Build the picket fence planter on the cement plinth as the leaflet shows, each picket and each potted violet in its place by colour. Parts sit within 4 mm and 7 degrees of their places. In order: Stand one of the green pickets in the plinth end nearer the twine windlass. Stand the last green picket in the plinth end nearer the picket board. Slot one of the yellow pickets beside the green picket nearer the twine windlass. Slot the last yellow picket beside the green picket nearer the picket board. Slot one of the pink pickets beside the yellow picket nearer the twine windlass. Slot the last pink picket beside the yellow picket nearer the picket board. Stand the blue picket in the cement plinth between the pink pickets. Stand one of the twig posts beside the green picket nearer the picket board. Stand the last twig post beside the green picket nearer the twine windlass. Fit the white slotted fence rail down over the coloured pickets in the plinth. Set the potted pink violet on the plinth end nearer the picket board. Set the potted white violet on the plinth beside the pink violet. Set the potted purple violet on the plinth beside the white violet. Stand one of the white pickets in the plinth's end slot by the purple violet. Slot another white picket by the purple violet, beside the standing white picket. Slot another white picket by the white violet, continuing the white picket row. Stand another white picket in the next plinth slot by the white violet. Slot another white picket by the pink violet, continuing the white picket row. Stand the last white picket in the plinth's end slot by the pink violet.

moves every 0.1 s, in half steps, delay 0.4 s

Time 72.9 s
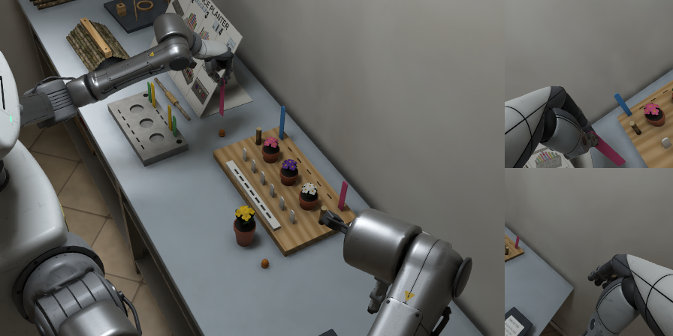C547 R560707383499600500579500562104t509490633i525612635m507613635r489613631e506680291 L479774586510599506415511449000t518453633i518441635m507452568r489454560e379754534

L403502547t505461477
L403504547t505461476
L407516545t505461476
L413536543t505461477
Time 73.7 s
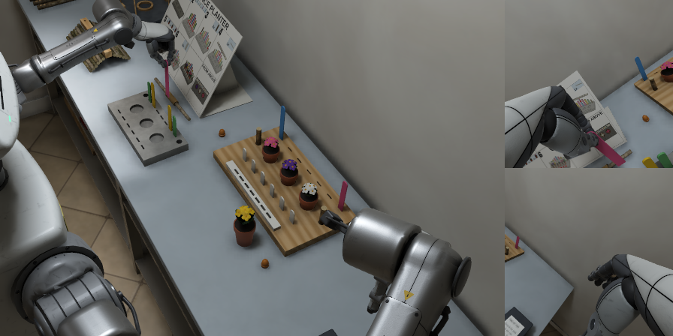C547 R560707383500600500579500562104t509490633i525612635m507613635r489613631e506680291 L438776607509599505415511449000t518453633i518441635m507452568r489454560e349748536

L496534499t505461477
L500512497502500501500t504461477
Lt504461476i509541472
Lt504461477
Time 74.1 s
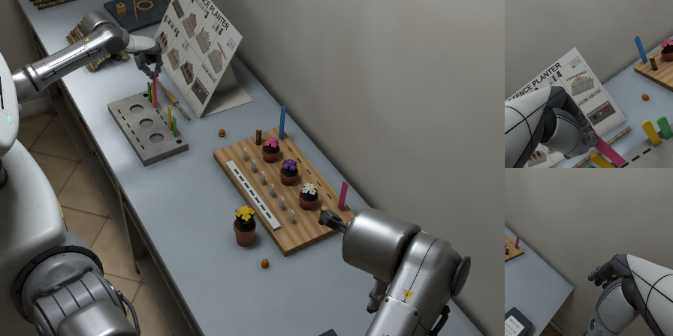C547 R560707383500600500579500562104t509490633i525612635m507613635r489613631e506679291 L429792612510599505415511448000t518453633i518441635m507452568r489454560e345751532

Lt504461477
L498500499t504461477
Lt504461477
L500500500t504461477
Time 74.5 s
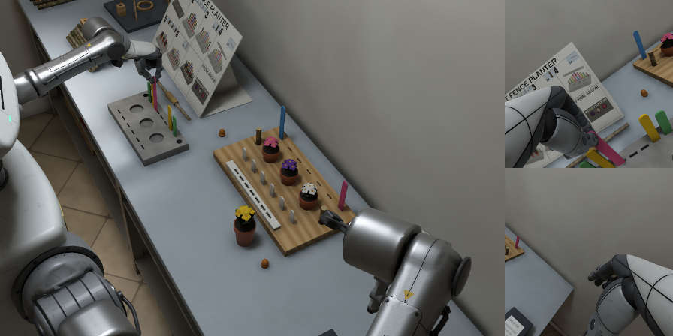C547 R560707383500600500579500562104t509490633i525612635m507613635r489613631e506679291 L429795612509599505415510448000t518453633i518441635m507452568r489454560e345753531

Lt504461477
Lt504461477
Lt504461477
Lt504461477
L498500496501500498500t504461477
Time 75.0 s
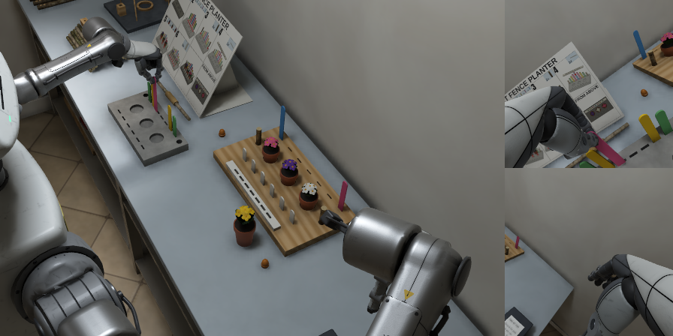C547 R560707383500600500579500562104t509490633i525612635m507613635r489613631e506679291 L429795612509599505415510448000t518453633i518441635m507452568r489454560e346753531

L496502495503500492500t504461477i509542472
L492506494506500489500t504461477
L492508494504500491500t504461477
L495508496t504462477
L498510499501500498500t504462477
L500510500t504462477
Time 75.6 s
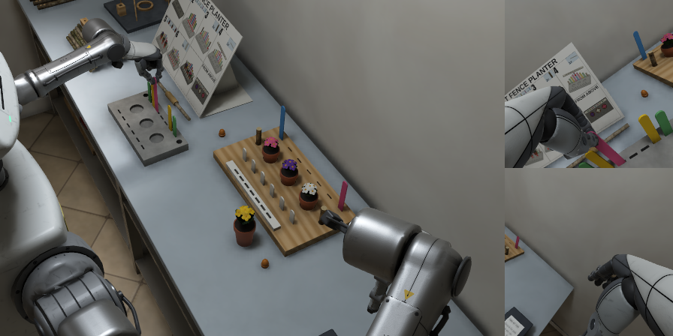C547 R560707383500600500579500562104t509490633i525612635m507613635r489613631e506679291 L430796612511599506415513448000t518453633i518441635m507452568r489454560e345754530

L500508500t504462477
L500506500499500502500t504462477
L503508500498500503500t504462477
L503508500496500505500t504462477
